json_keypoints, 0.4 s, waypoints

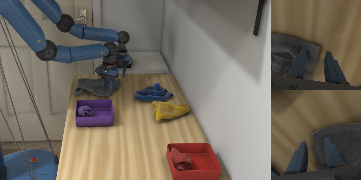R 531 -15 827, -5 3 -100, -87 50 6, 36. L 609 177 826, -7 1 -100, 99 -14 -7, 38. Base. Camera 453 -1630 1590, 13 89 -43, 99 -12 3
{"right": {"points": [537.7, -19.1, 946.5, 555.9, -29.5, 825.0, 507.0, -1.5, 828.4]}, "left": {"points": [617.9, 175.8, 945.5, 637.8, 173.1, 823.7, 580.7, 181.3, 827.9]}, "base": [0.0, 0.0, 0.000]}

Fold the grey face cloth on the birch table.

{"right": {"points": [534.8, -19.0, 915.9, 553.1, -29.4, 794.4, 504.2, -1.4, 797.8]}, "left": {"points": [615.3, 170.1, 915.3, 635.5, 167.4, 793.6, 578.3, 175.3, 797.7]}, "base": [0.0, -0.2, 0.000]}
